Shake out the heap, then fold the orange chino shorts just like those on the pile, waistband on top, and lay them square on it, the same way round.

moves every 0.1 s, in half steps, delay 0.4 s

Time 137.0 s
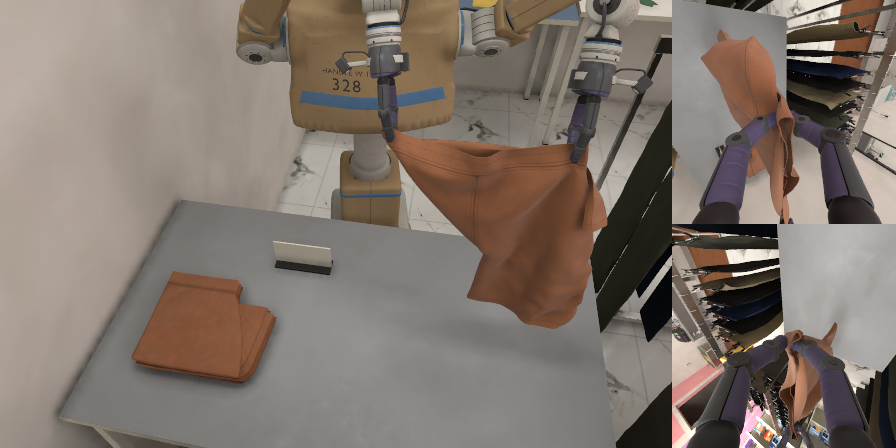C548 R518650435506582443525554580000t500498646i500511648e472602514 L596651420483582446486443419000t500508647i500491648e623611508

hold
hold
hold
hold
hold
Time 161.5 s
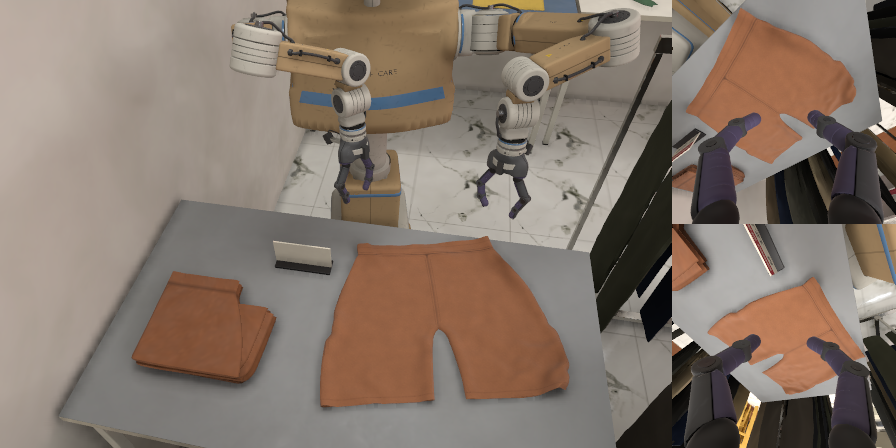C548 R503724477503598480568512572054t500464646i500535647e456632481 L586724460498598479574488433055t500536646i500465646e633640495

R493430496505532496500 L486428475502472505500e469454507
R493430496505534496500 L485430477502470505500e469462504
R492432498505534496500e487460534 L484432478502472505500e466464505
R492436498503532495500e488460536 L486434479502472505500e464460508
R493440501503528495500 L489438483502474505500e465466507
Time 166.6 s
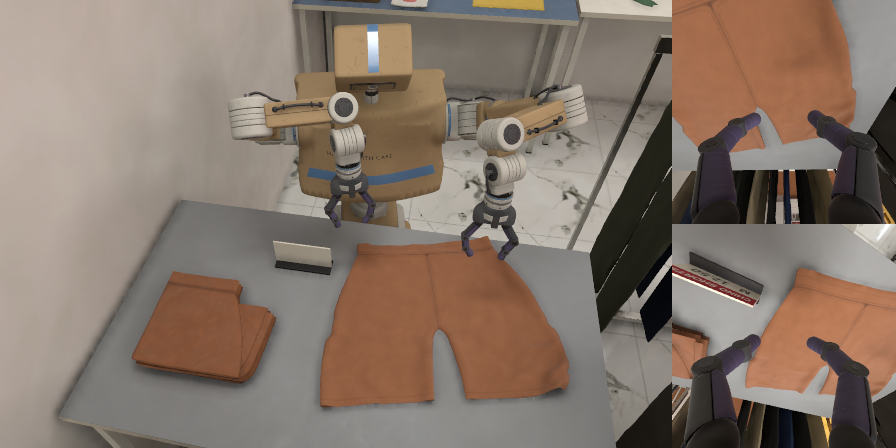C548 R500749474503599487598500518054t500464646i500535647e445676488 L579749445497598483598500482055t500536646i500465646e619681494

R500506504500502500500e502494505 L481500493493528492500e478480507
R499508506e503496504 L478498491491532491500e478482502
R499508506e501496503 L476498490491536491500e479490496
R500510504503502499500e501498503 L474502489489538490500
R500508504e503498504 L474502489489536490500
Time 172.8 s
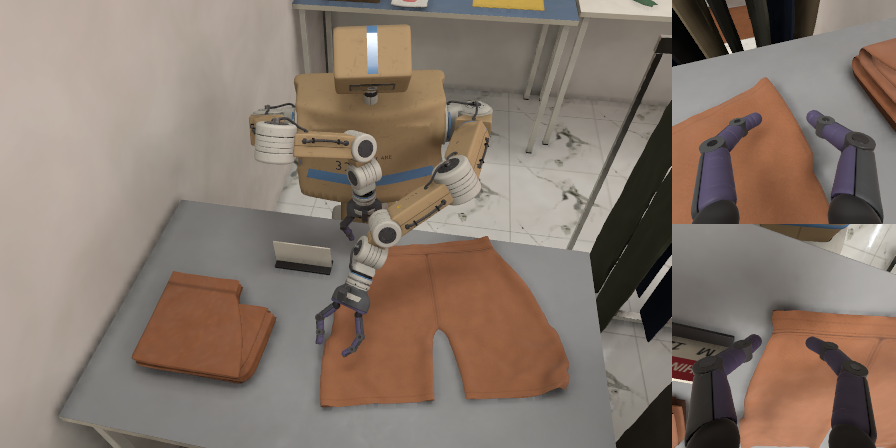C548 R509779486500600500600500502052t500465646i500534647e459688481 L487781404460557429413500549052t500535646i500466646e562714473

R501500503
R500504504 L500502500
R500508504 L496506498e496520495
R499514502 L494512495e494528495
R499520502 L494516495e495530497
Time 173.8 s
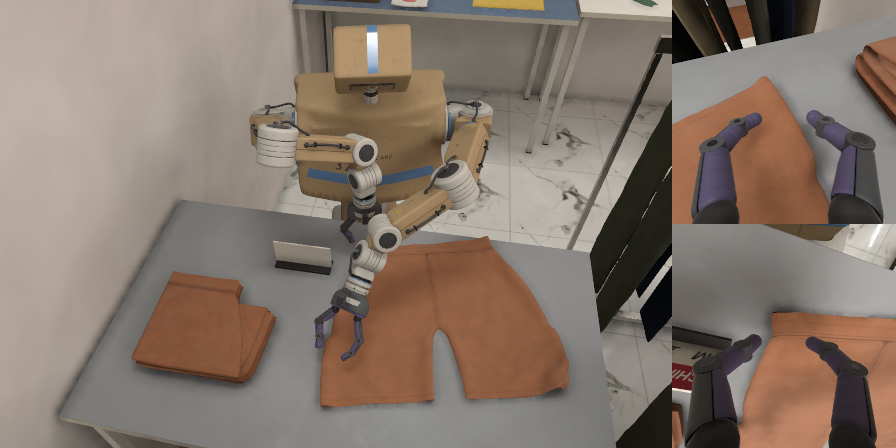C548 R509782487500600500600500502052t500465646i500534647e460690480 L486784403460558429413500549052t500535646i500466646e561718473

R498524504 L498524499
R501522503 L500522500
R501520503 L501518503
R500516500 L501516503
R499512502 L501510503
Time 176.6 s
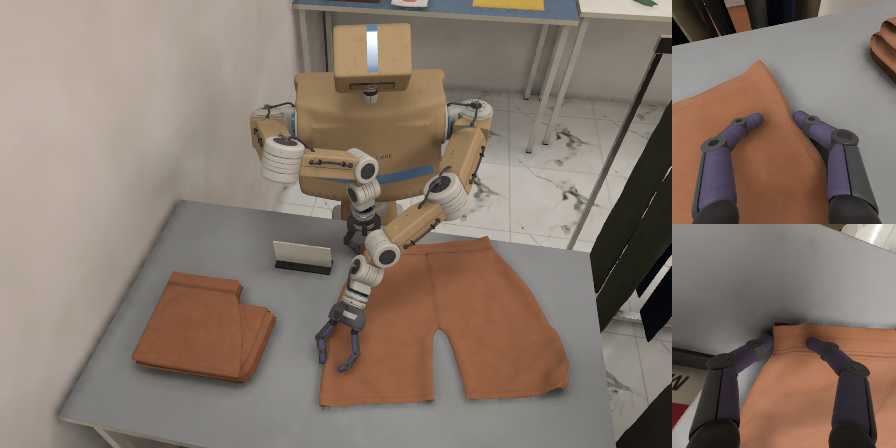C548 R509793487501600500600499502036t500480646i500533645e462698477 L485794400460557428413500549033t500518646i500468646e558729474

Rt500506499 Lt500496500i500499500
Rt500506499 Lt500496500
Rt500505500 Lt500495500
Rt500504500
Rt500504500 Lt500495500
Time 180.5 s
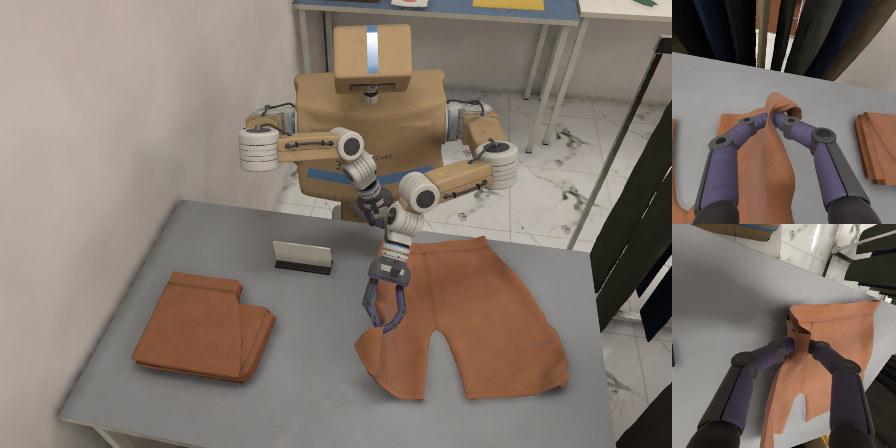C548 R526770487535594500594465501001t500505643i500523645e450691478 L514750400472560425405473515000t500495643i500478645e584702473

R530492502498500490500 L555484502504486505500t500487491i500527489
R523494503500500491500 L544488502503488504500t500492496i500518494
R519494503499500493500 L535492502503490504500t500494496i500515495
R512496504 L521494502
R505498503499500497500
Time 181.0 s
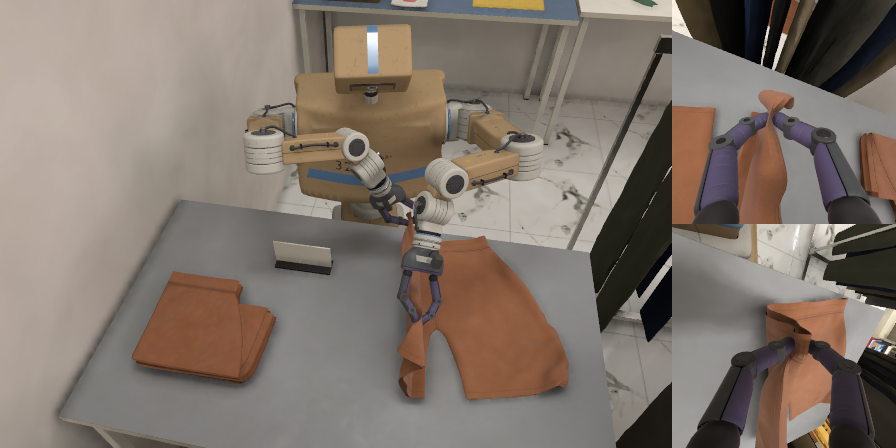C548 R537766487545589501589455502001t500505642i500523645e453692478 L533743399479561424406465498000t500494643i500478645e596698475

R499498502i500465483 Lt500493496
Li500515495
hold
hold
hold
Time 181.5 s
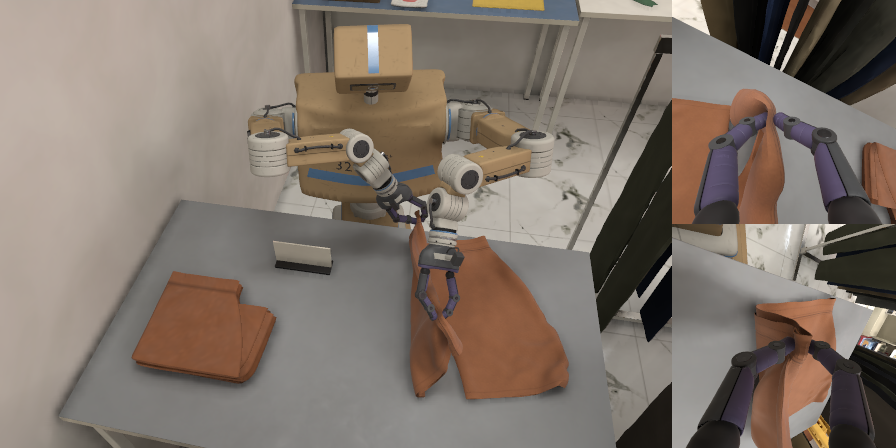C548 R542766487549587500587451502001t500506642i500523645e454693478 L541742399482562424408463491000t500495643i500478645e601698476

R496498503
L496498503
hold
hold
hold
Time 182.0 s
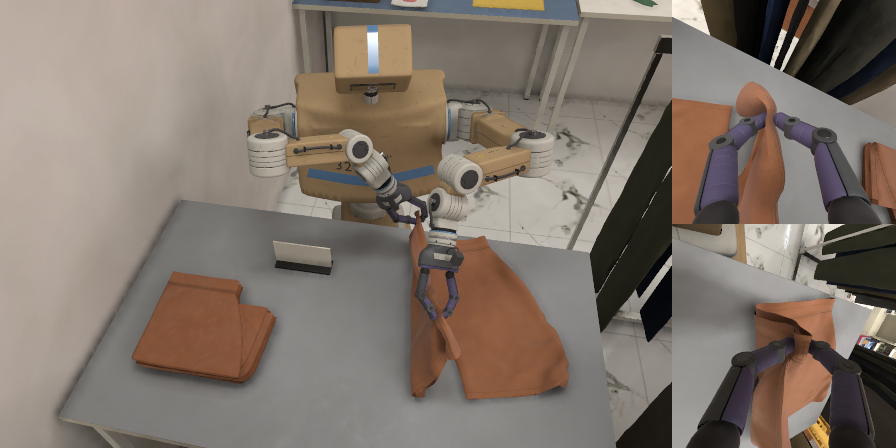C548 R541766487550587500587450502001t500506642i500523645e454694477 L541742399482562424408463491000t500495643i500478645e601698476

hold
hold
hold
hold
hold
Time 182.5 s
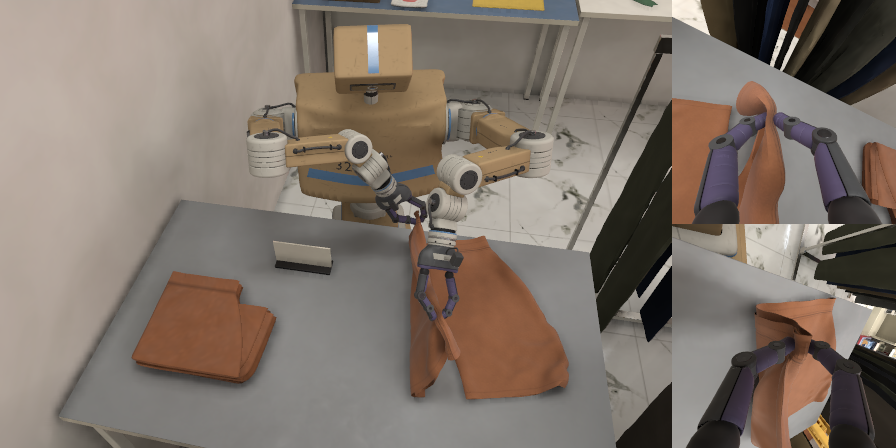C548 R541766487550587500587450502001t500506642i500523645e454694477 L541742399482562424408463491000t500495643i500478645e601698476

hold
hold
hold
hold
hold
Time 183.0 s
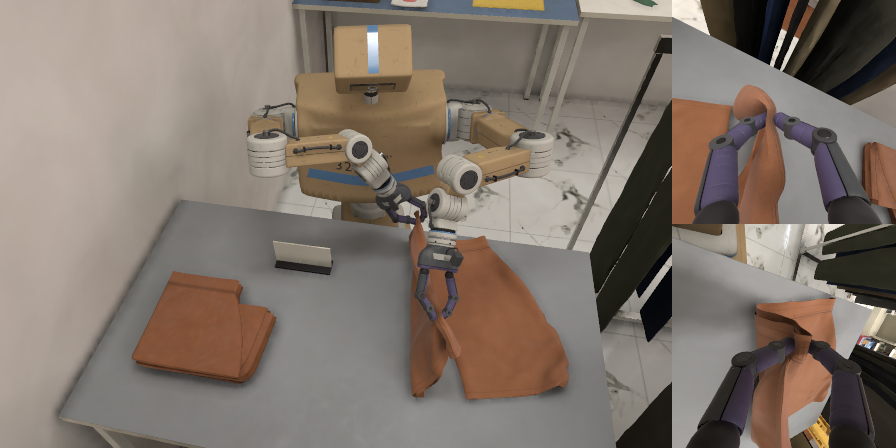C548 R541766487550587500587450502001t500506642i500523645e454694477 L541742399482562424408463491000t500495643i500478645e601698476

hold
hold
hold
hold
hold
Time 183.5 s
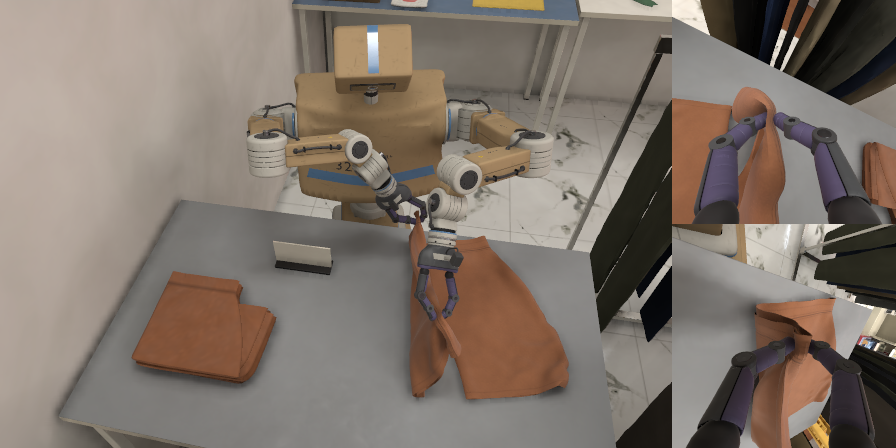C548 R541766487550587500587450502001t500506642i500523645e454694477 L541742399482562424408463491000t500495643i500478645e601698476

hold
hold
hold
hold
hold
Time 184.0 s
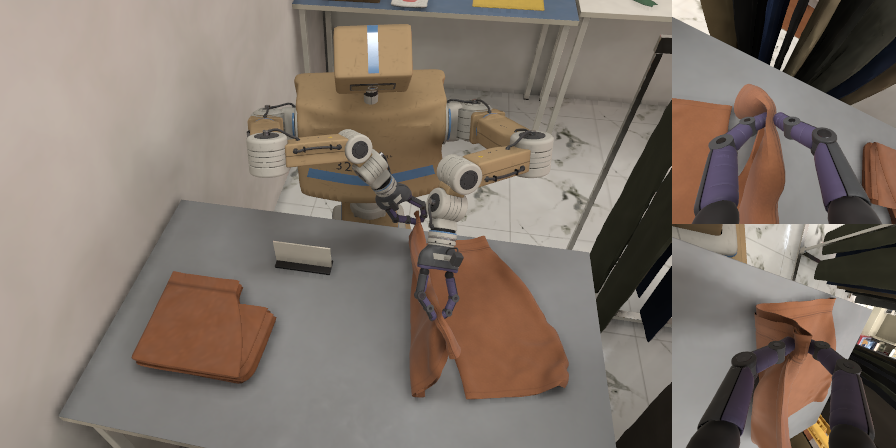C548 R541766487550587500587450502001t500506642i500523645e454694477 L541742399482562424408463491000t500495643i500478645e601698476

hold
hold
hold
hold
L496496503
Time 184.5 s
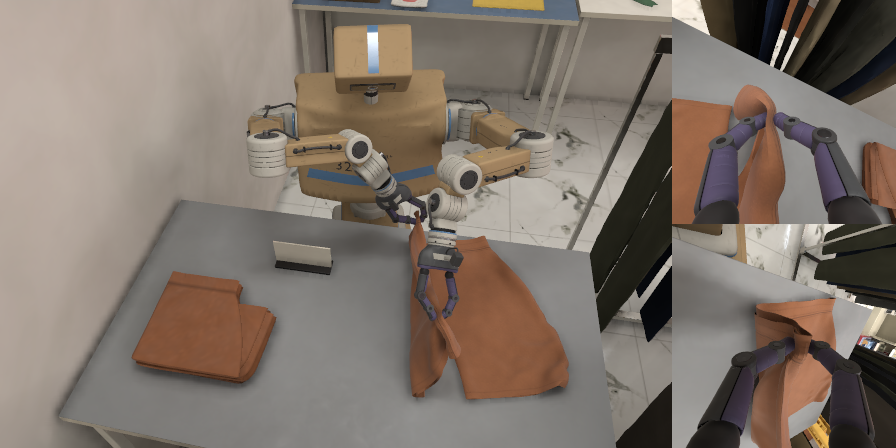C548 R541766487550587500587450502001t500506642i500523645e454694477 L541742399482562424408463491000t500495643i500478645e601698476

R495496502 L492496503 B500500502
R491496500500502500500 L484496501500502500500 B500501506
R488498498500504500500 L477496497500504500500 B499501509
R486498497500506500500 L471498496500504500500 B499502512
R479498496500506500500 L462498496500506500500 B499502515
R478496495500506500500 L454498497500508500500 B499503518
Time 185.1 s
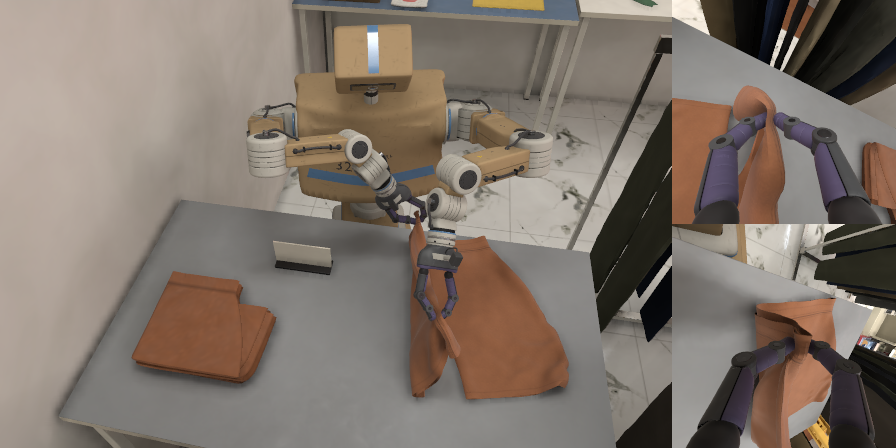C548 R541766487550587500587450502001t500506642i500523645e454694477 L540742399483562424408463491000t500495643i500478645e600698476

R474498493500508500500 L452498493500508500500 B499503520
R472498492500510500500 L449496494499508502500 B498503522
R472498492500510500500 L445496494497510501500 B498503523
R472496492500508500500 L444496496498510499500 B498503523
R471496492500508500500 L441496492500510500500 B499504524
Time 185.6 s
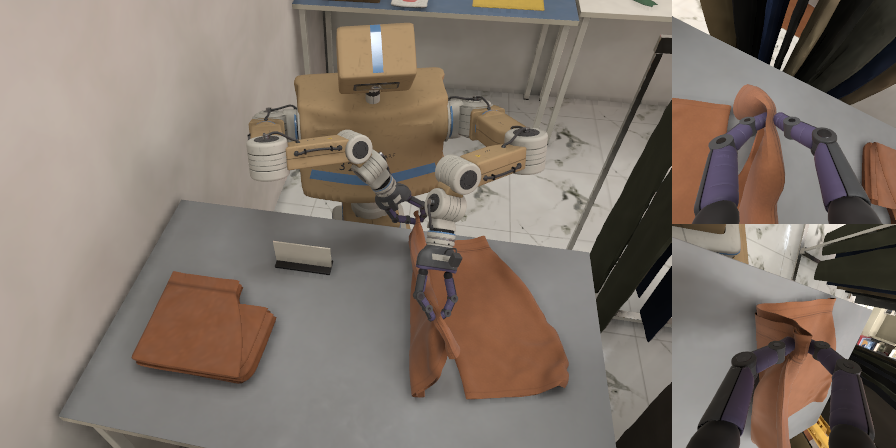C548 R541766487550587501587450502001t500506642i500523645e454694474 L540742399483563424408463490000t500495643i500478645e599698479

R473498491500510500500 L446496492500510500500 B498504524
R475498492499510502500 L447496493499510502500 B498503523
R476498494499508502500 L451496495499508502500 B498503521
R476496494500508500500 L453496496500508500500 B499503519
R478498495500506500500 L460498495498506499500 B499502517
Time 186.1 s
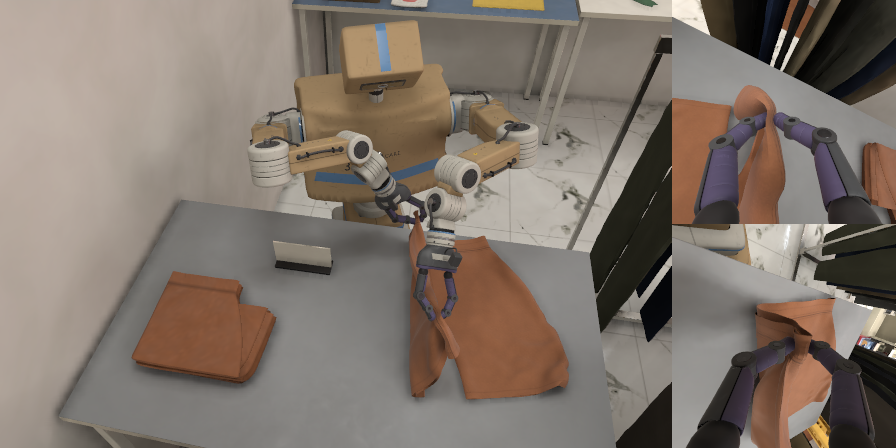C548 R541766487550587501587450502001t500506642i500523645e456694470 L540742399483563424408463490000t500495643i500478645e595699484

R482498495500506500500e481494502 L466498496498506499500 B499502515
R486498497e486496502 L474498498 B499502512
R491496500500504500500 L482496500500504500500 B500501508
L490496502 B500500505
R497498501
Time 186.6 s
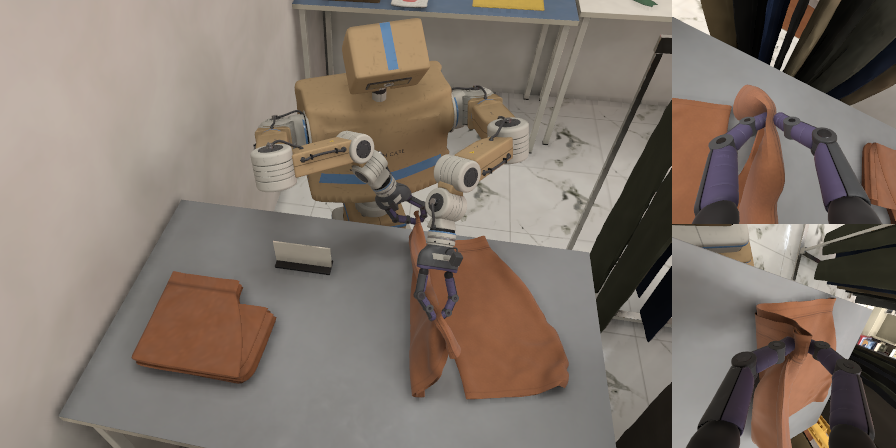C548 R541766487550587501587450502001t500506642i500523645e458693466 L540742399483562424408463490000t500495643i500478645e592699490

hold
hold
hold
hold
hold
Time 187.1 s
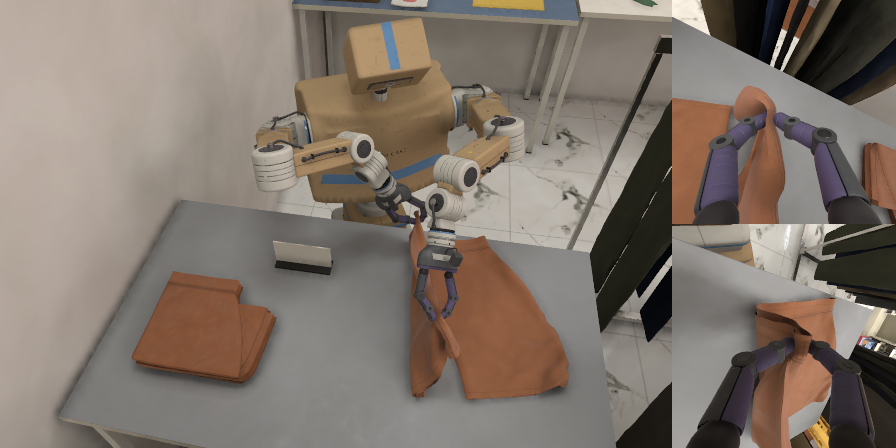C548 R541766487550587501587450501001t500506642i500523645e459692465 L540742399483562424408463491000t500495643i500478645e590700492

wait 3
R509494505 L518494505502496501500
R518492505500498500500 L535490507501492503500
R527492505501498498500 L551490506502490505500
R534496504501498494500 L561492504503486506500
R541500503499500488500 L572498501504482509500
R544502502499500488500 L579502500504480509500
R547504504499500488500 L585508501504480509500
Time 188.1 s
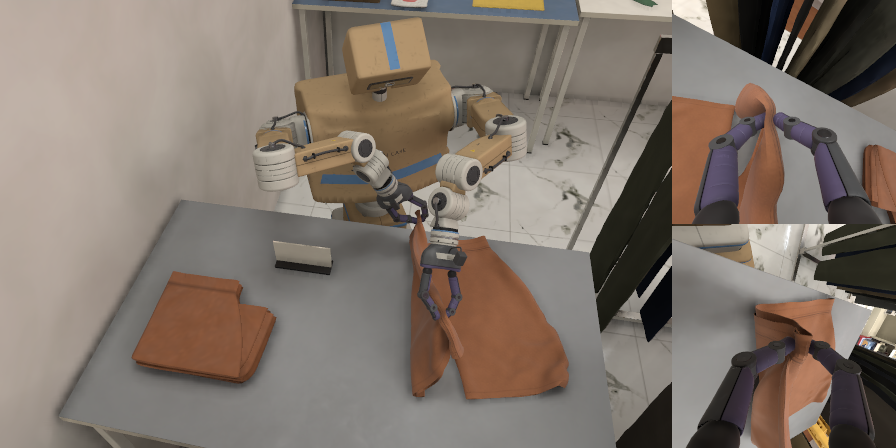C548 R542765487550587501587450502001t500506642i500523645e460692465 L543742399484563424408462488000t500495643i500478645e592699492

R549506505499500488500 L587512502503478511500
R549510505 L587520502503478511500
R548512503 L585524501503478511500
R546514503 L582528502503478511500
R544518502e539516507 L579534500503478511500
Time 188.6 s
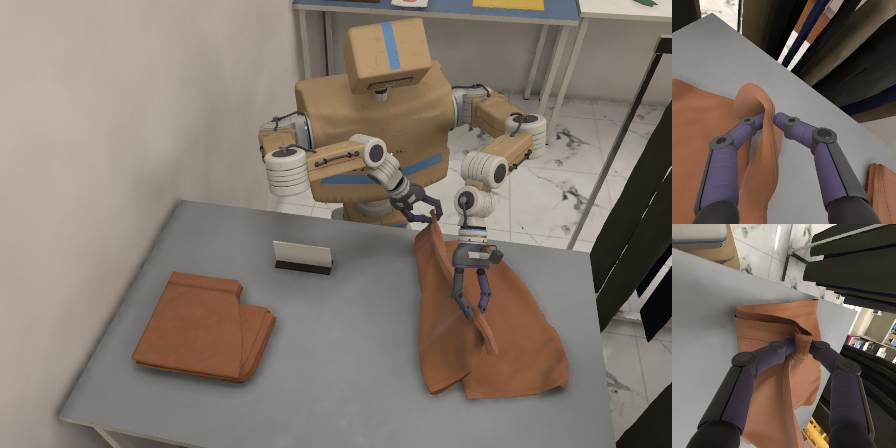C548 R553766488556583502583444502001t500506642i500523645e466696464 L562742399491564424414456473000t500495643i500478645e604700493

R539520502e537516508 L572538501503480508500
R537522503e535520507 L569544502502480510500
R532524503e531524505 L562546503502480510500
R530526502e530522507 L558552501502480510500
R528528503 L551554502502482510500
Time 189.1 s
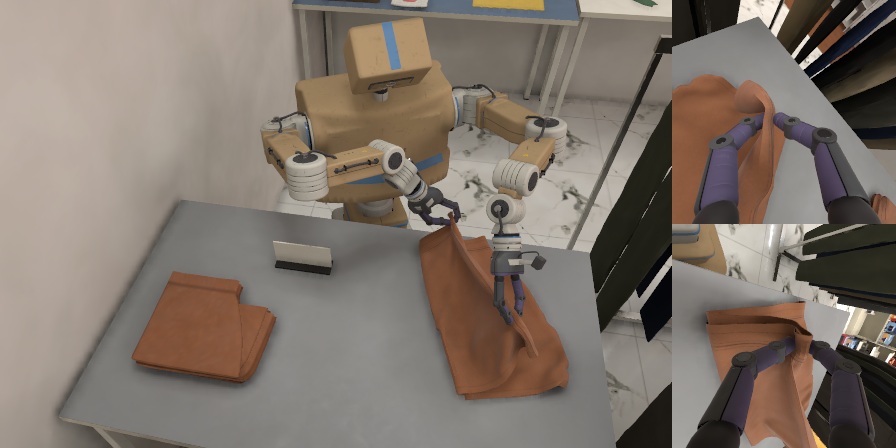C548 R566770488558581502581442502000t500506642i500523645e477700465 L584749399499566425426449456000t500495643i500478645e616705496

R523530503 L542552502501484512500
R512518502 L524532501
L508512502499496502500
hold
L496496503
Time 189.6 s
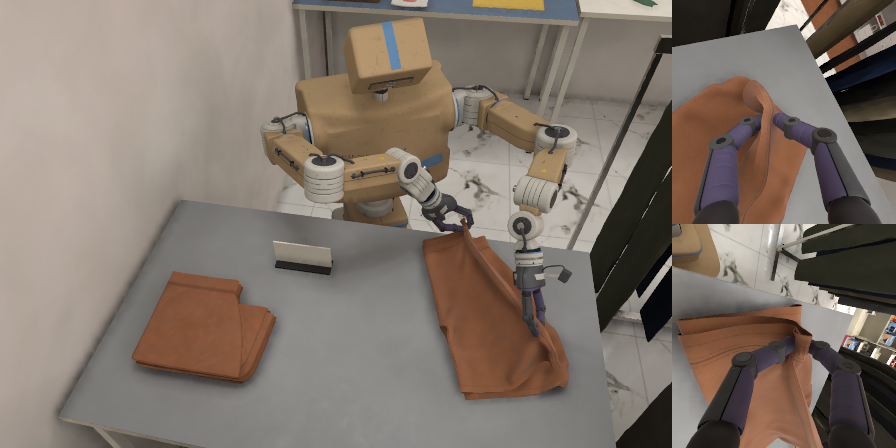C548 R575777488558581502581442502000t500506642i500523645e485705468 L601763399506568426440444444000t500495643i500478645e624713497

hold
hold
hold
hold
hold
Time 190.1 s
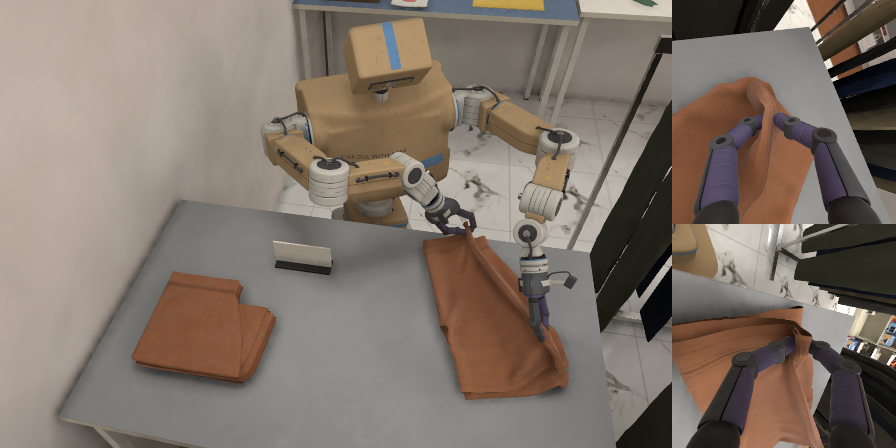C548 R577780488559581501581441502000t500506642i500523645e487707468 L604767399507568427444442441000t500495643i500478645e626716498

R500500500 L501502498
R502504496 L505508494
R505508494 L512516490
R508510493 L515520488
R509512496 L516524490
R508514497 L515526492500498500500
R506516497 L513528498
R504516500 L510528498500498500500
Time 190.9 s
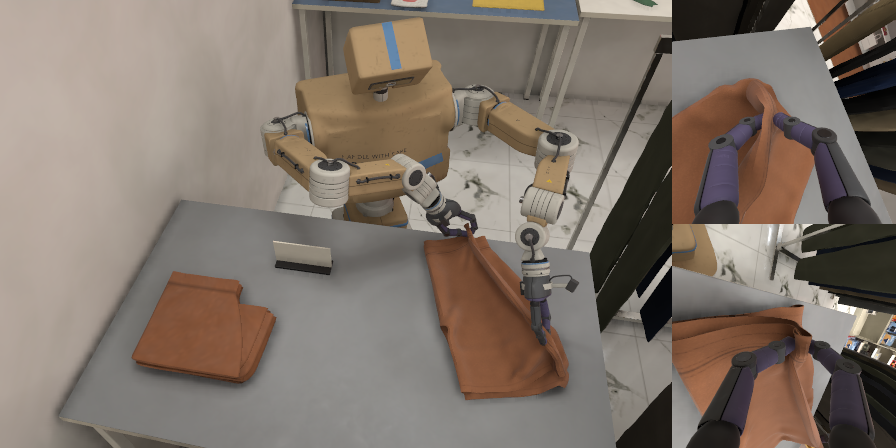C548 R578781487559581501581441502000t500506642i500523645e488708468 L606770397507568427444442441000t500495643i500478645e626717498

R504516505 L507530504499496502500
R505516507 L504530509498496504500
R503516511 L505528516500494504500
R502516513 L506526519
R501512512 L503520515499496502500
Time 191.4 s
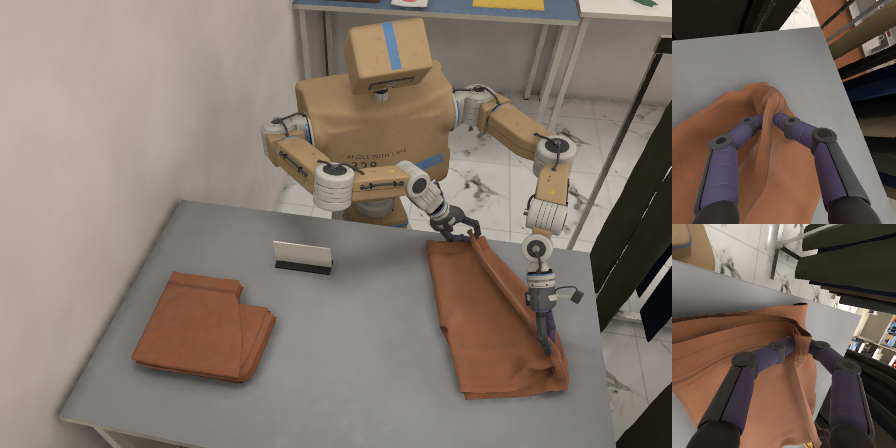C548 R580785486559581501581441502000t500506642i500523645e490712468 L610777395508568427445442440000t500495643i500478645e625721497

R501506512 L502516514499496502500
R500502509
R498500504
L498496504
hold
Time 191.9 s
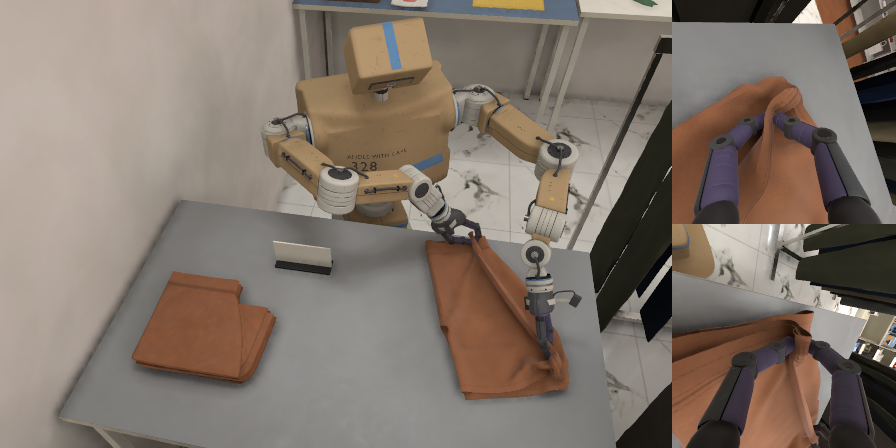C548 R582790488559581501581441502000t500506642i500523645e492715469 L612785398509568427449440438000t500495643i500478645e629726499

hold
hold
R499496502i500465484 Lt500494497
R499494502t500505495i500474490 L499496502t500504500i500509497
R499492502t500480503i500494499 L501494503t500523503i500497500
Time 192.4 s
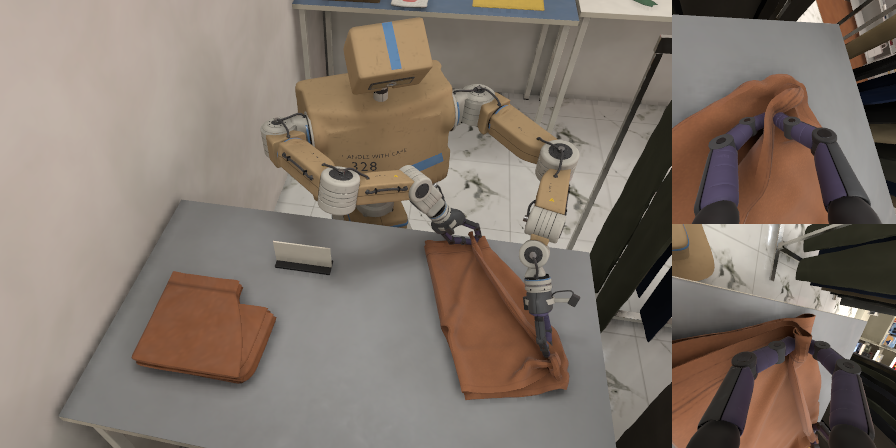C548 R582791489559581501581441502000t500506642i500523645e492716469 L612786399509568427450440438000t500495643i500478645e629727499

R501490503t500465504i500508501 L502494501t500531503i500489501
R501490503t500467503i500514502 L502494501t500534502i500485502
R501490503t500473501i500516502 L501494503t500521500i500489501
R500492500t500482500i500508501 L503492504t500510500
R500494500t500484500i500502500 Li500499500
R497494501t500486501 L504494502
R497494501t500488501 L504494502
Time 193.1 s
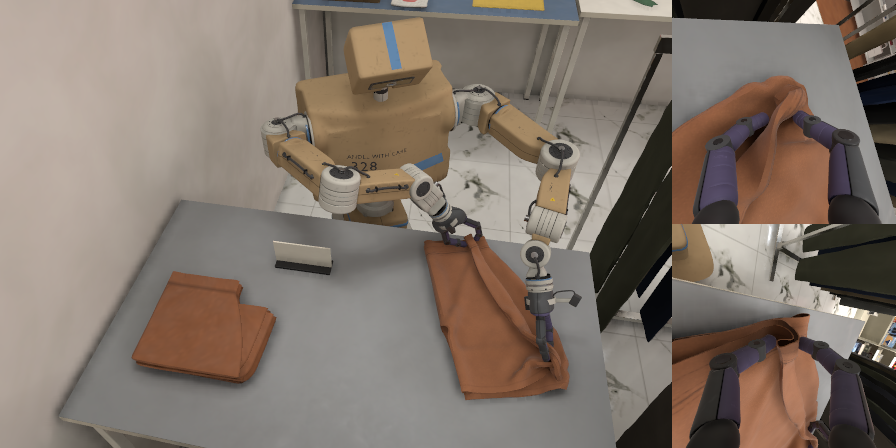C548 R583789489559581501581441502030t500479646i500526646e493715470 L612786399509568427450440438036t500524646i500472646e630727500

R499494502
R499496502t500492501 L501494503
R499496502t500494501 L501494503
Rt500496501
R497498501t500497501
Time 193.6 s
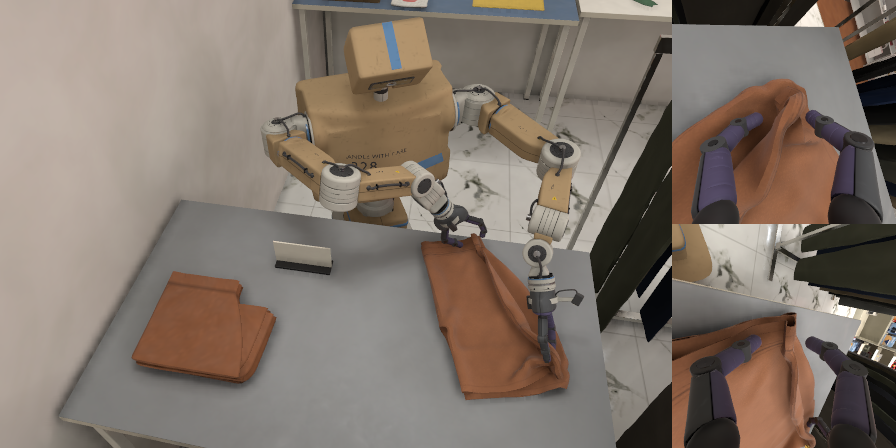C548 R583787489559581501581441502052t500464645i500533647e493714470 L614785399509568427450440438050t500534646i500467646e630726500

R497498501t500499501
Rt500499501
Rt500500501
Rt500501501
Rt500501501
Rt500501501
Rt500501500e497524494
R499492502t500491500i500509500e497534492 L503494504t500508500i500491500
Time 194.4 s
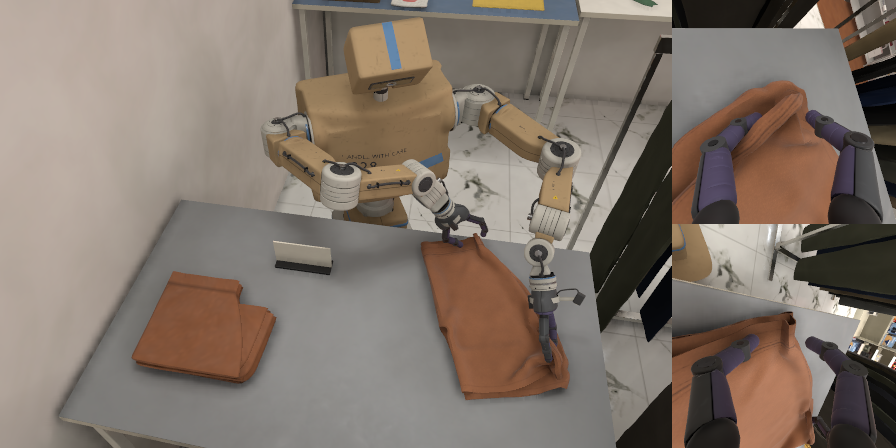C548 R584787489558581501581442502053t500463647i500533647e494713470 L614785399509568427450440438050t500534646i500467646e630726500

R499476502t500489499i500510500e496518495 L515486506t500510500i500490500
R501454503t500488499e499488502 L528476508
R503434504i500504500 L538468513
R502426501497498501500t500500499 L541464521502500501500
R497430492489490503500t500503500 L528456528504496505500
R488442480481484506500t500504500 L513458536509490509500
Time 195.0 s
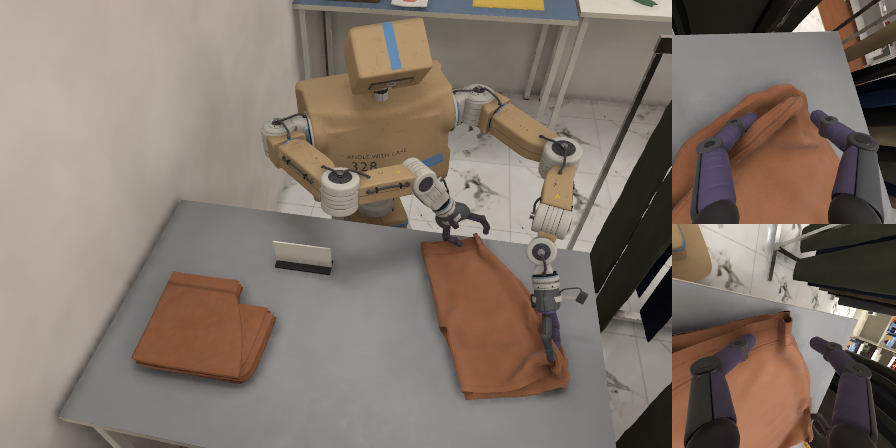C548 R584784489559581501581441502067t500457647i500540647e493717469 L616783399509568427450440438065t500541646i500460647e631725501

R476450463474478507500 L503456542512488511500
R470456449474478507500 L499458545512488511500
R463462436474476507500 L498460544511488513500
R460466430474476507500 L498460544513488514500
R457468426474476507500 L498462544514488512500
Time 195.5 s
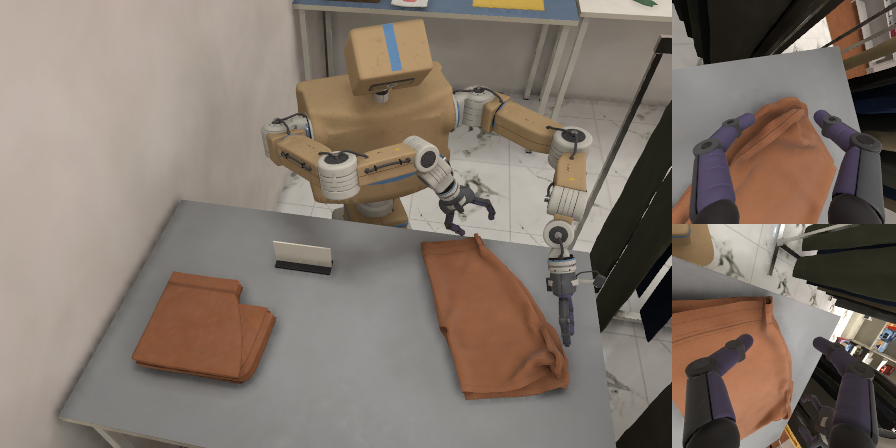C548 R583768486556583498582444514070t500456646i500543647e493706472 L624775406509571430455440433070t500544646i500457646e637721505

R459470427473478509500e468466497 L495462540514486512500
R463472436475476509500 L491464534514488512500
R466474444478474509500 L492464529515488510500e480460492
R469476448483472511500 L493468526518488509500e472456490
R471476451485472512500 L492466523519488507500e464454486
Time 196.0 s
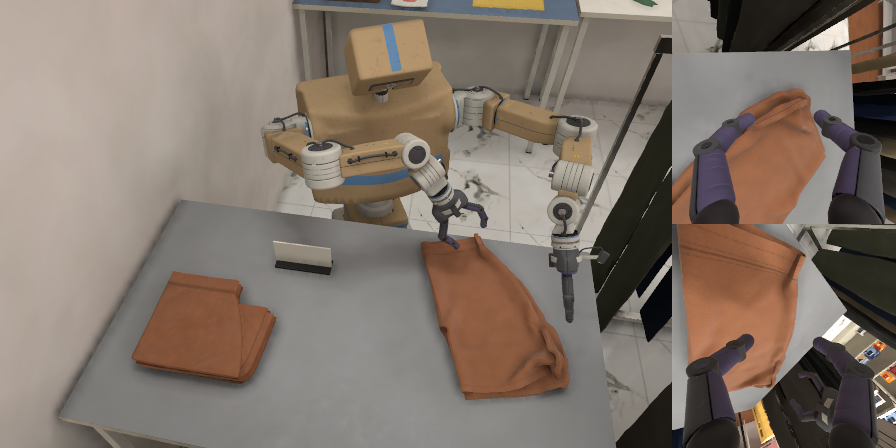C548 R574760468553585491579456543070t500456646i500543647e484697470 L624765417508579439469444423070t500544646i500457646e639714508

R473476452485470512500 L492468525520490508500e460454486
R472476454485470512500 L490468524520490508500e454452485
R472478454485470515500 L490468524520488508500e448458482
R473478457485470515500 L489468521519488507500e443462479
R474482459486470513500 L488474519519490507500e436468476
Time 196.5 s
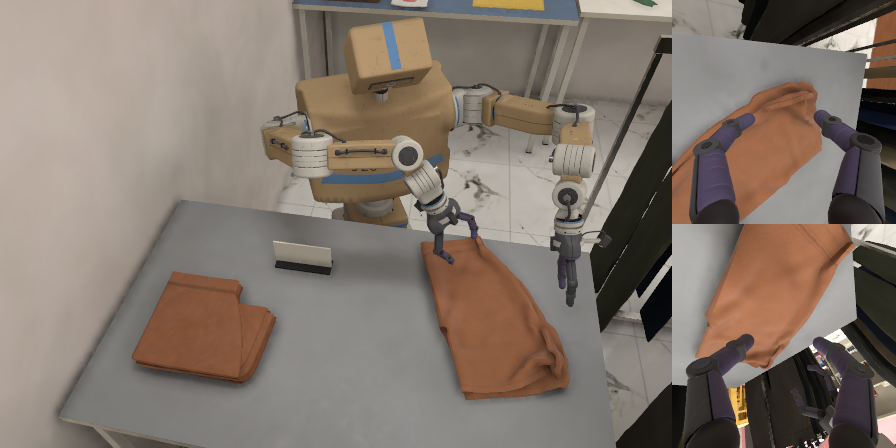C548 R567754454547587488569472567070t500456646i500543647e479690471 L622758424506587451483453413070t500544646i500457646e635704508

R476482460485470512500 L486474518519490507500e424470472
R476484463486474511500 L487476516519490507500e415478472
R480486469487476511500 L488478514517490507500e408490468
R482490477491480509500 L490482511513492505500e419504469
R488494485492486507500 L489486508508494502500e440512476
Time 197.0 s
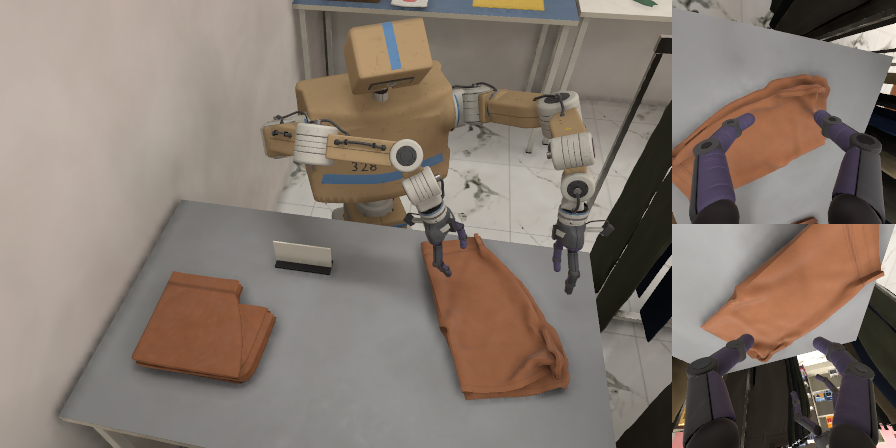C548 R560749442540591489550488586070t500456646i500543647e481686475 L620751429503595468494468405070t500544646i500457646e623693504

L492492507e467512485
R497498501497498501500
hold
hold
hold
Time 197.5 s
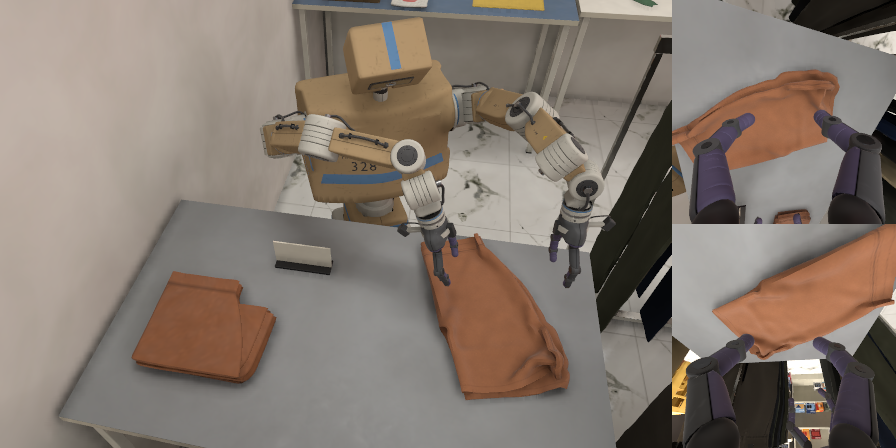C548 R556747434535593487534500594070t500456646i500543647e485684478 L618747431501598479502479402070t500544646i500457646e605690498

hold
R495498504
hold
R495498504
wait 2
L495506506498506499500t500495500i500505500e514500503
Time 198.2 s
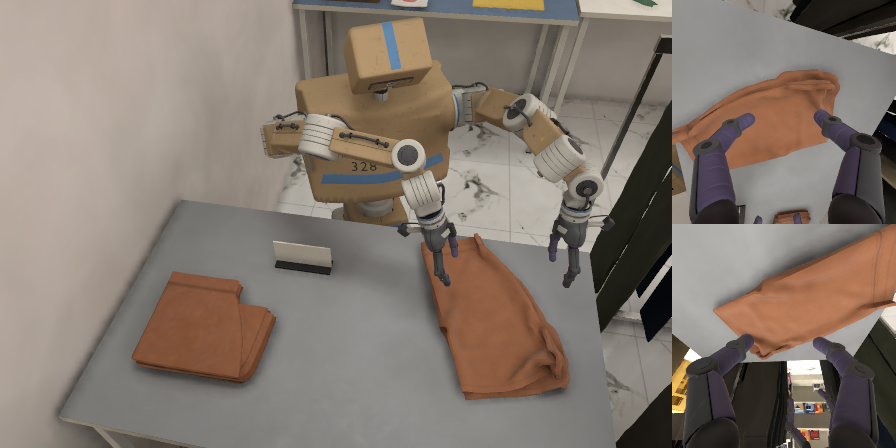C548 R557747435535593487534500594070t500456646i500543647e485684478 L618747431501598479502479402070t500544646i500457646e603690498

L491508504496512495500t500488500i500512500e531498509
L487510502491518491500t500488500i500512500e551492520
L482512500489522487500t500488500i500512500e555490524
L479514498488526485500t500488500i500512500e549492528
L477518497486526484500t500492500i500508500e538494522
L477522497486528484500t500492498i500511498
